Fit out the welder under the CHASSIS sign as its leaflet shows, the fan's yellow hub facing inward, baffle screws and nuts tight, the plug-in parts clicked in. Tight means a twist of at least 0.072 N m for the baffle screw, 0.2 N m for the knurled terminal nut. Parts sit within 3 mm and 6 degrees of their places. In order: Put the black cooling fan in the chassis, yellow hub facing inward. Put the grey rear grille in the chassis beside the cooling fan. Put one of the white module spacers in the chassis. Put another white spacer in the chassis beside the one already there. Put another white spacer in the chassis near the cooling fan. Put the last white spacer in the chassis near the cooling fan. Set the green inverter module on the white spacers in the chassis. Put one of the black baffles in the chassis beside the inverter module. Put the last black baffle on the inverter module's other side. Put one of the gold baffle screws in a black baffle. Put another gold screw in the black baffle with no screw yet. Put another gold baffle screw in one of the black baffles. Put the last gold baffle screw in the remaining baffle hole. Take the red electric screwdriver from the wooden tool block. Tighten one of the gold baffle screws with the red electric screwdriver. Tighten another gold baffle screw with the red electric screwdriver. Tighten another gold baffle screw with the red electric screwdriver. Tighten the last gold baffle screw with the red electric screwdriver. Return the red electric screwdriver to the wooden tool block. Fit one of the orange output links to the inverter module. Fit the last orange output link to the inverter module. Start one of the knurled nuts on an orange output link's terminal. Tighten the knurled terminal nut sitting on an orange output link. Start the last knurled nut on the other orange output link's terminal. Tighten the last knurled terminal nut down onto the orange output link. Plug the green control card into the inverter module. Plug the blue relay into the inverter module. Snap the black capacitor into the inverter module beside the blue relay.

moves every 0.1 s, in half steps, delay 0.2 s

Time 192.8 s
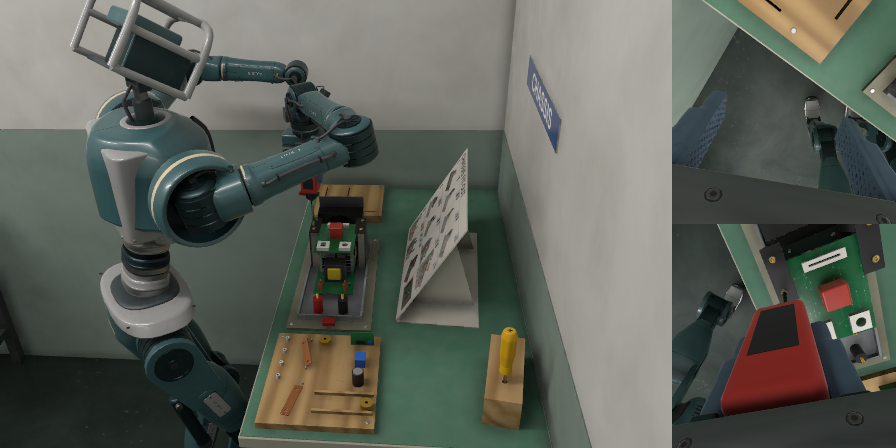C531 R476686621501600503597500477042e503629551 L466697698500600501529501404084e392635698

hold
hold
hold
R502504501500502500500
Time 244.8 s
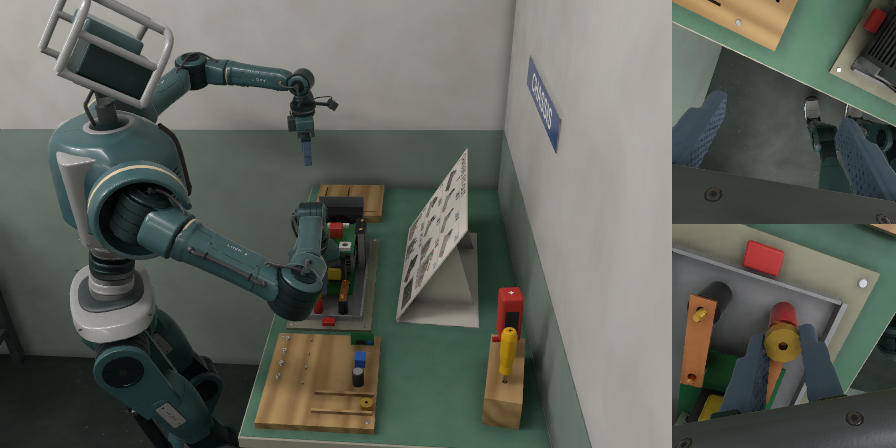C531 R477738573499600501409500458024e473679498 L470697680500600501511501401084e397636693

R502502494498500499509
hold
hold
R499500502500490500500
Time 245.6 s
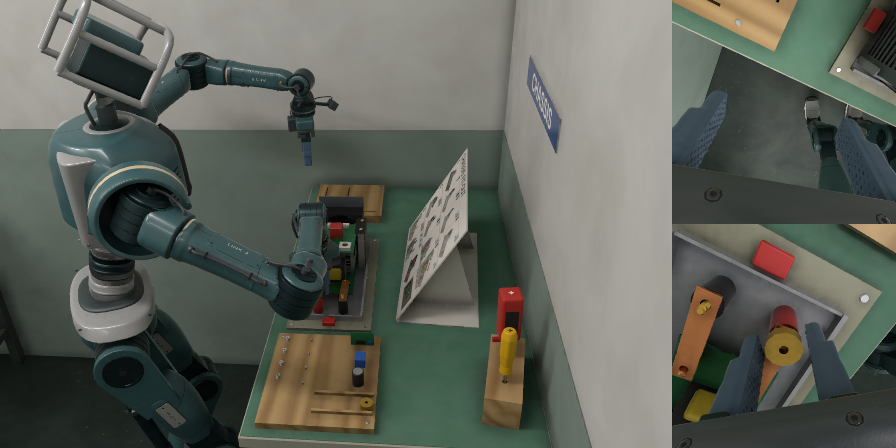C531 R477738572500600500430500429033e474677497 L470697680500600501511501401084e397636693

R501500498500382500500e512472503
R499500498500382500500
R500498500502382501500
R500500500501384502500
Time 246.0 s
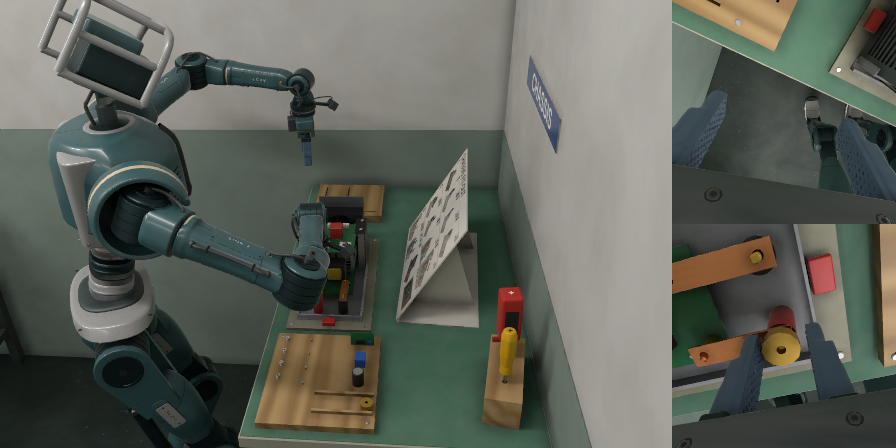C531 R477738571500600500510500401033e476671498 L470697680500600501511501401084e397635693

R501500498500382500500
R502500501500380500500
R502500501500380500500
R502500501502384501500
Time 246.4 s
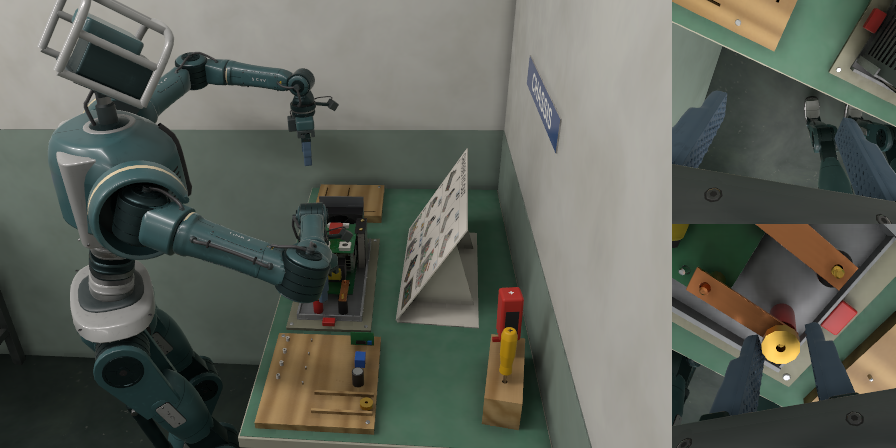C531 R478738571499600500583501445033e478668498 L470697680500600501511501401084e397635693

R502500499502382501500e508474502
R502500499500382500500
R501498502500382500500
R501500502500384500500
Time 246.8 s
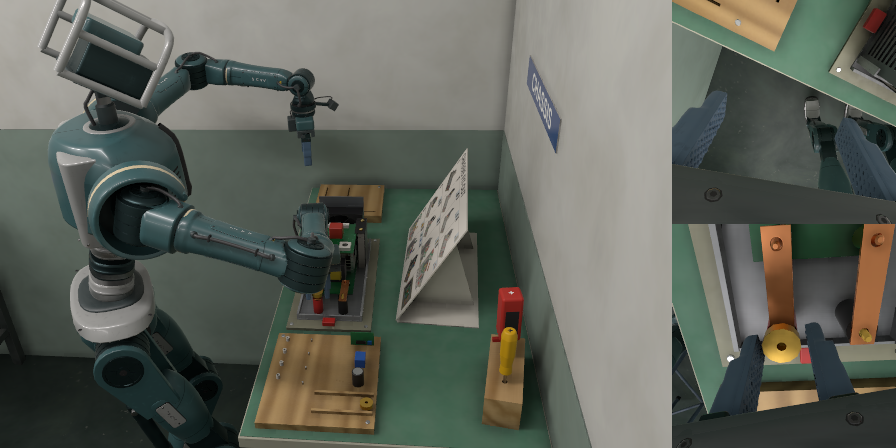C531 R478738571499600500596501529033e479663499 L470697680500600501511501401084e397635693

R502500501500382500500
R500500500500380500500
R499500502502382501500
R499500502500382500500
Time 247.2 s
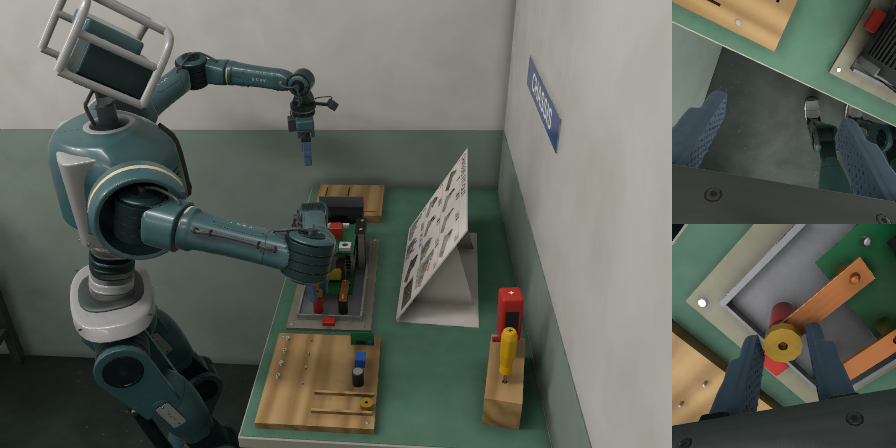C531 R478738571499600500539501592033e480660500 L470697680500600501511501401084e397635693

R501500502500382500500
R499500504499382502500
R498500501500382500500e504482507
R499498502500382500500
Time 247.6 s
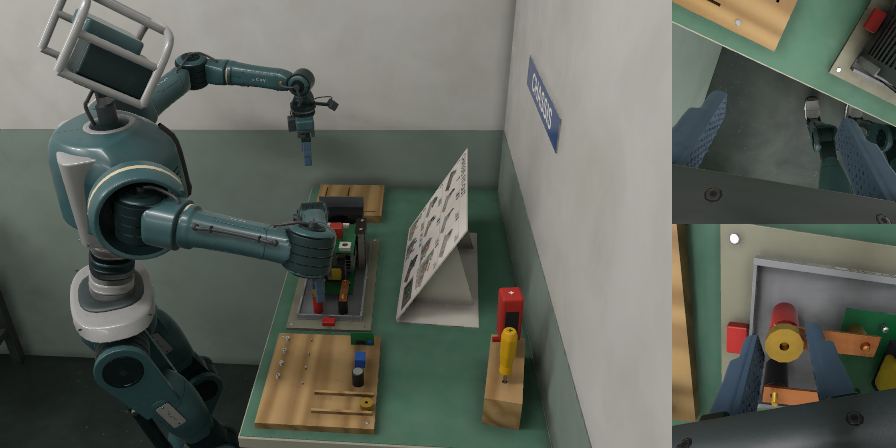C531 R478738572499600500454500589033e481658502 L470697680500600501511501401084e397635693

R498500499500382500500
R500500500500390500467
R498500499500432500500
R500500500500476500500
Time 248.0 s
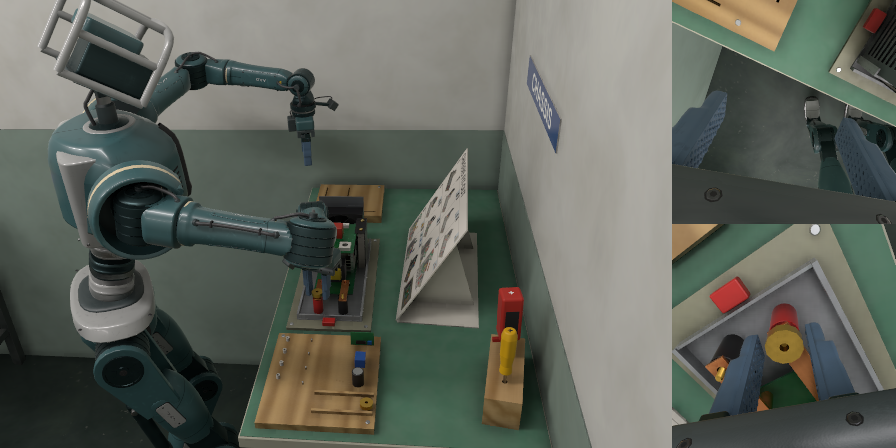C531 R478738572499600500403499522028e481655503 L470697680500600501511501401084e397635693

hold
R502500501500510500500
R502500501500550500500
R502500499500592500500
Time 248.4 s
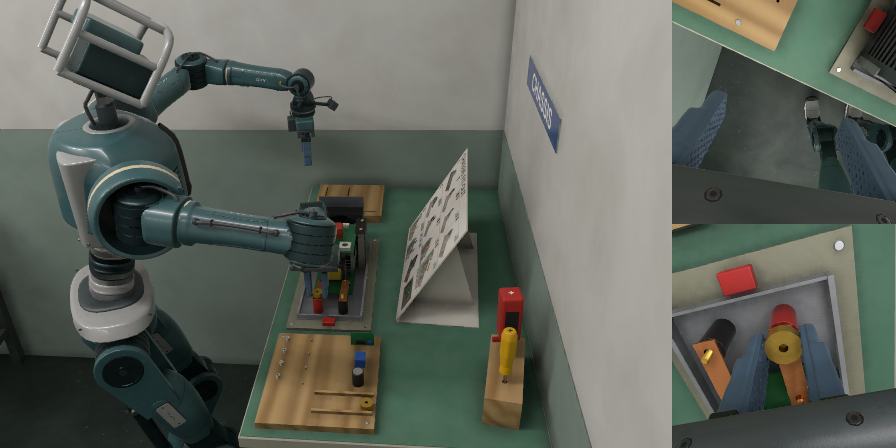C531 R478738572499600500401499515025e481655503 L470697680500600501511501401084e397635693

R502500499500614500500
R502500499500620500500e499506498
R502500499500618500500
R502500499500618500500
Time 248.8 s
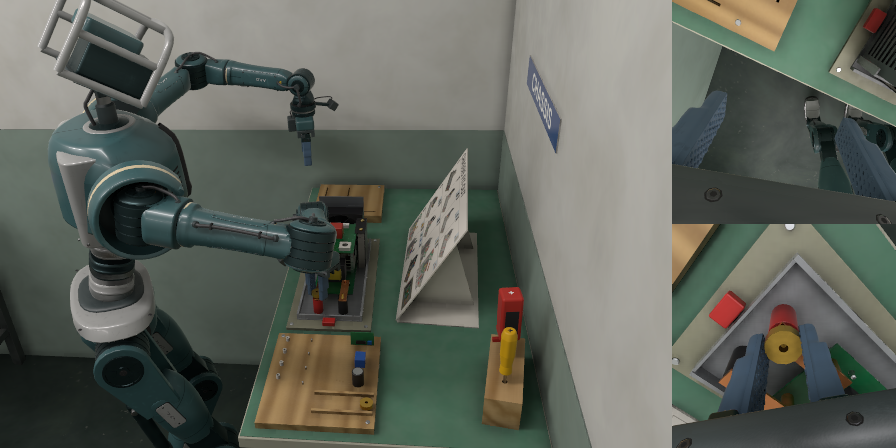C531 R478738572499600500439499579025e481657502 L470697680500600501511501401084e397635693

R503500497498618499500
R503500497498620499500
R503500497500618500500
R501500496500616500500
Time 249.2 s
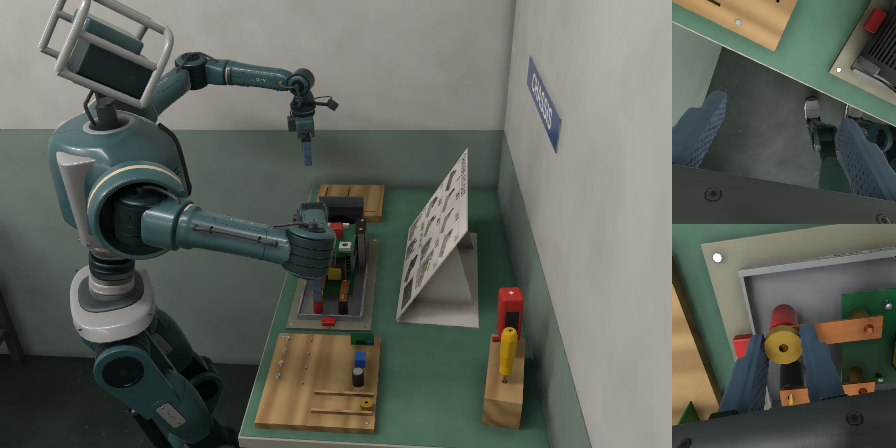C531 R478738572499600500523501597025e480660501 L470697680500600501511501401084e397635693

R499500498500616500500
R499500498498618499500
R498500499498618499500
R500502500498618499500e497512497
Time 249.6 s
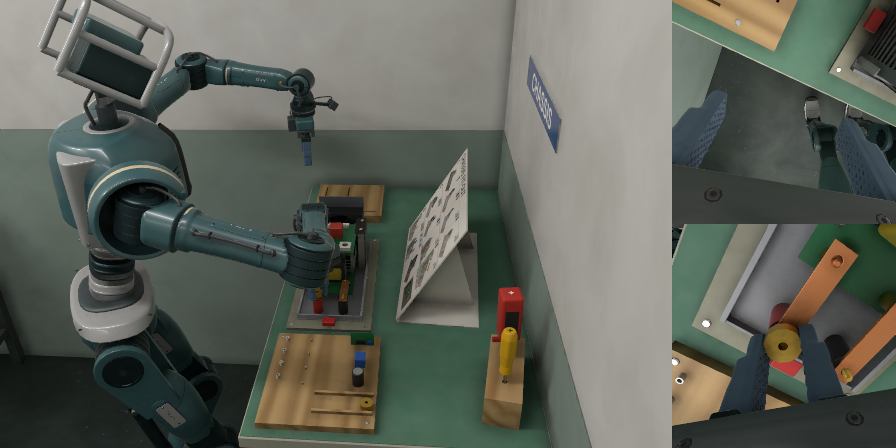C531 R478738571499600500589501545024e479664499 L470697680500600501511501401084e397635693

R500502500500618500500
R500502500500618500500
R500502500500618500500
R502502501500618500500
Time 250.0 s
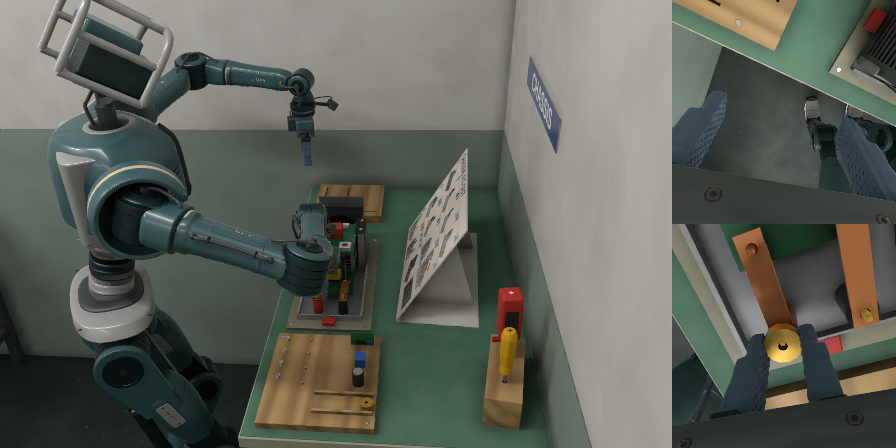C531 R477738571499600501592501460024e478667498 L470697680500600501511501401084e397636693

R502502501499618502500e494516498
R502502501499618502500
R502502501498618499500
R504502499498618499500
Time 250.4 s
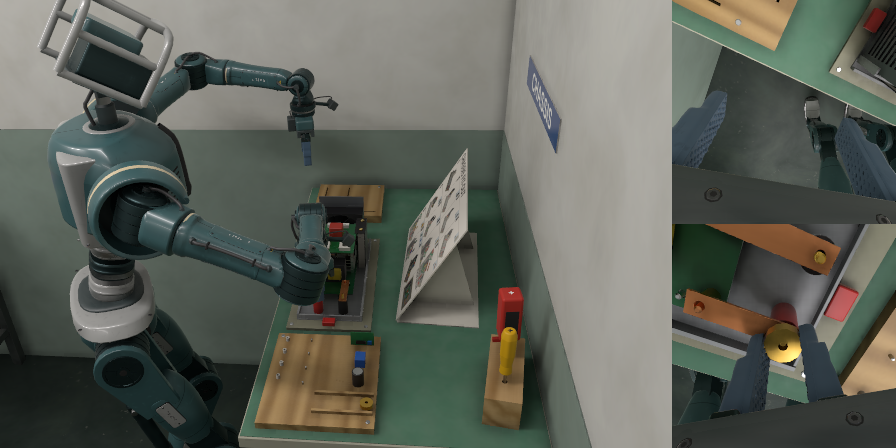C531 R477738572499600501528501404024e476671497 L470697680500600501511501401084e397635693

R504502499498618499500
R505502497498620499500e494516500
R505502497498618499500
R503502497498610501500
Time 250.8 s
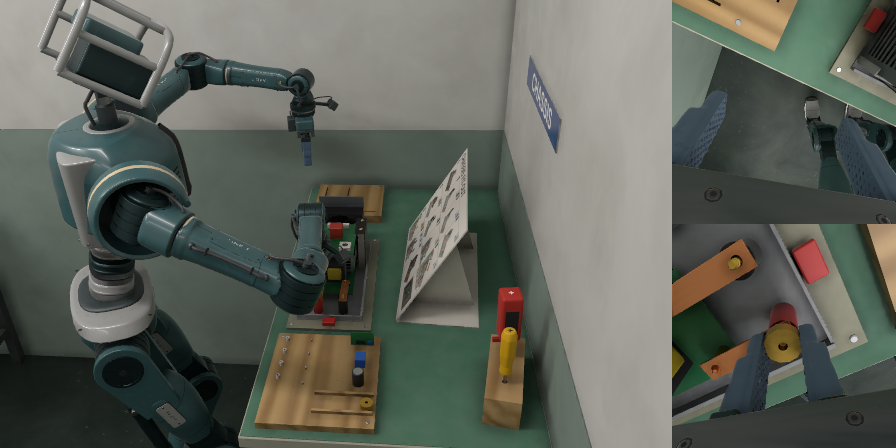C531 R477738572499600501443501418024e475676497 L470697680500600501511501401084e397636693

R503502497498570501500
R504502495498524501500
hold
hold
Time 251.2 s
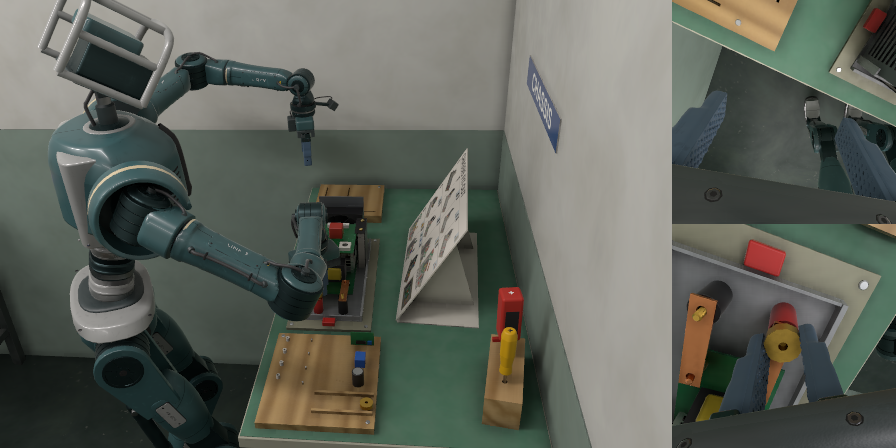C531 R477738573499600501410500457024e473679498 L470697680500600501511501401084e397636693

R502502494498500499510
R502502494498500499509
hold
hold
R499498502500474500500
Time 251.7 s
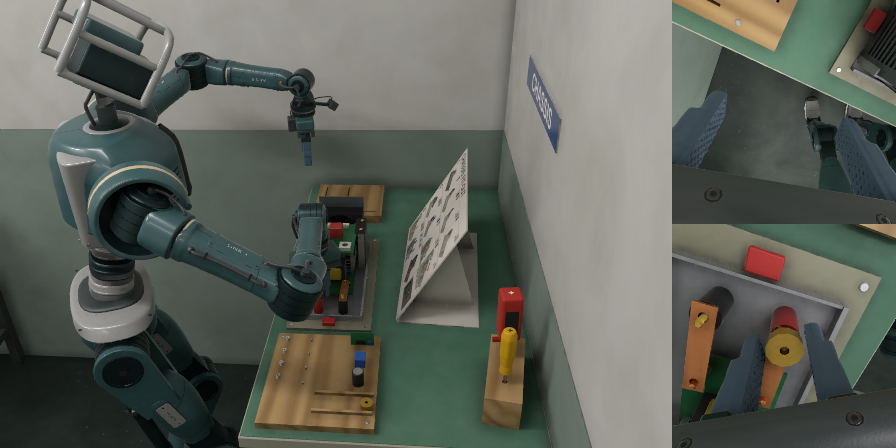C531 R478738572500600500409500458033e473679497 L471697680500600501511501401084e397636693

R500498500500430500500
R498500499500400500500
R498500499500392500500
R498500499500390500500
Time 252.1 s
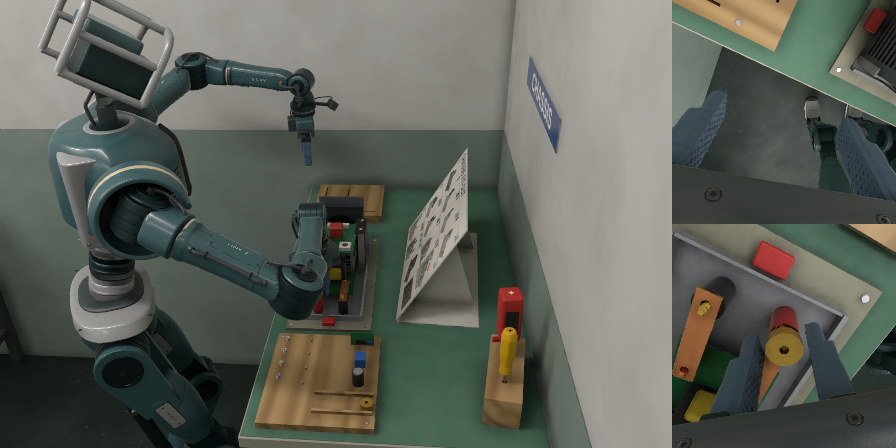C531 R478738572500600500428500430033e474676497 L470697680500600501511501401084e397636693

R501498498500390500500e510474501
R501500498501390502500
R501500498502390501500
R500500500500390500500
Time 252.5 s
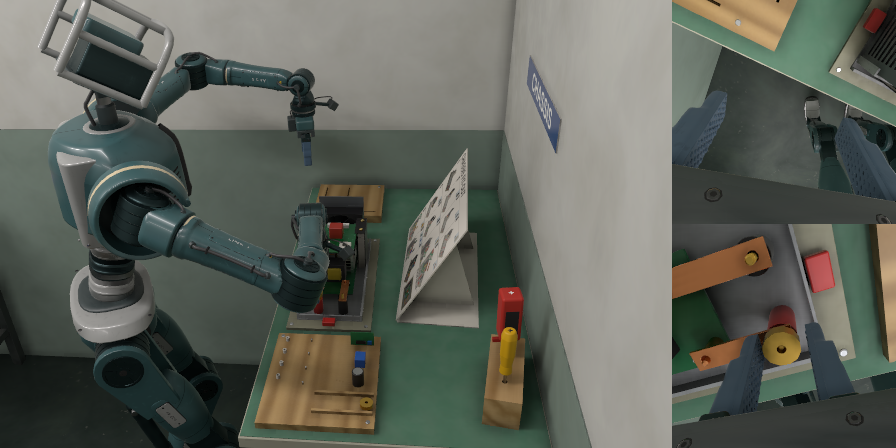C531 R477738572499600500502500400033e476671497 L470697680500600501511501401084e397635693

R500500500500390500500
R502500501500390500500
R501500498500390500500
R502498501502390501500e507478504
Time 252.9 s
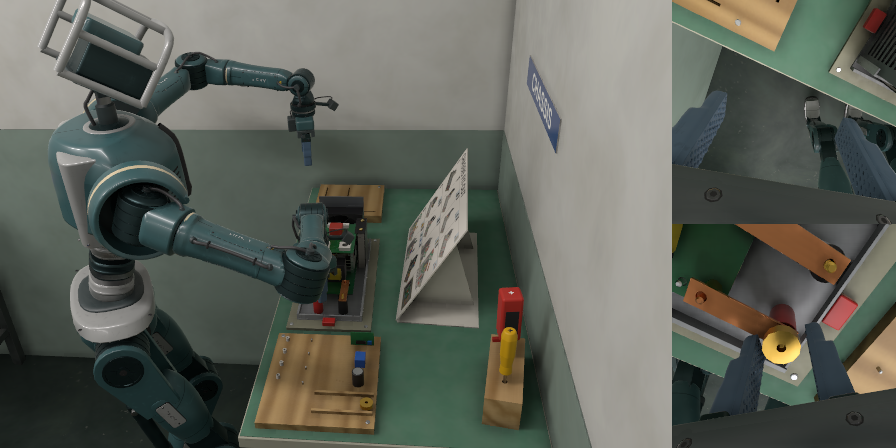C531 R477738571499600500575501434033e478668498 L470697680500600501511501401084e397635693

R502500501502390501500
R502500499500388500500
R502500501500390500500
R502500501500390500500
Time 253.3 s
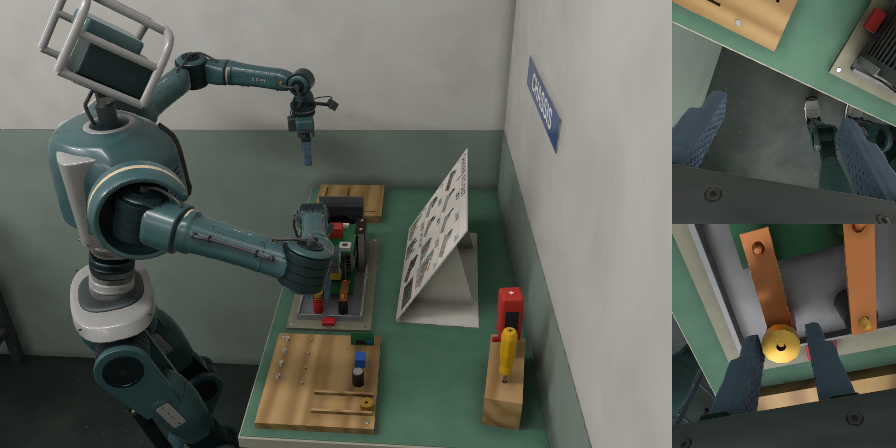C531 R478738571499600500599501510033e479664499 L470697680500600501511501401084e397635693

R502500501500392500500
R499500502500390500500
R499500502500390500500
R499500502500390500500e506480508
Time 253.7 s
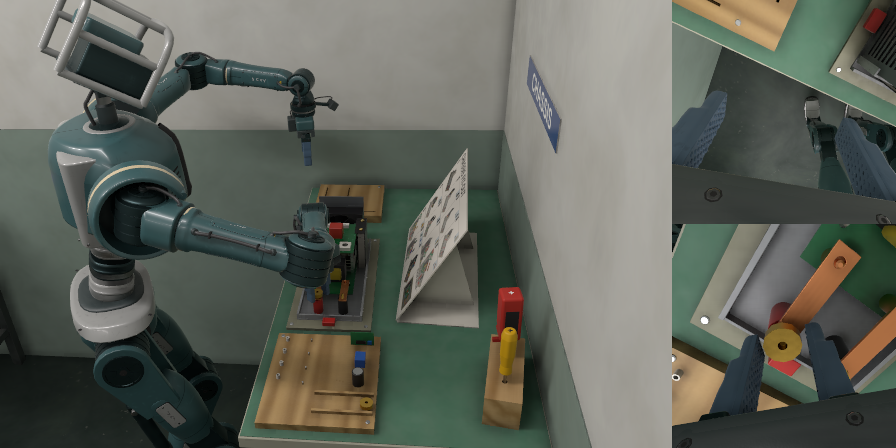C531 R478738571499600500560501580033e480661500 L470697680500600501511501401084e397635693

R501500502500390500500
R499498502499414502467
R500500500499460502500
hold
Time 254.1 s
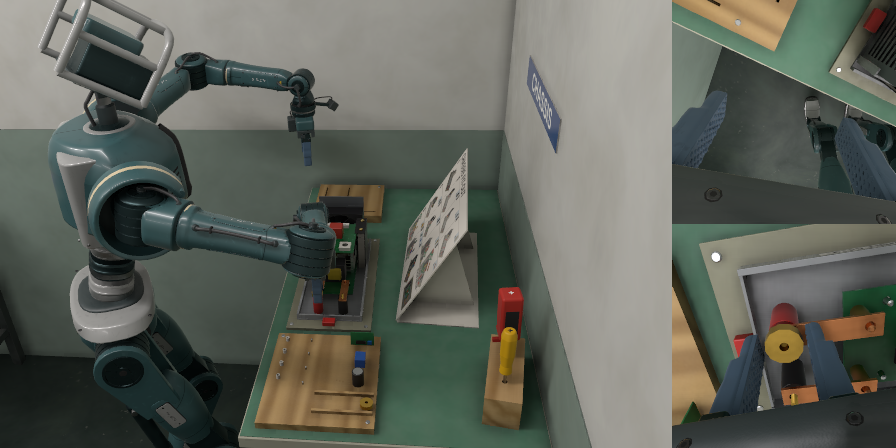C531 R478738572499600499484500599033e481658502 L470697680500600501511501401084e397636693

hold
R501500498500522500500
R501502498500560500500
R501502498500588500500
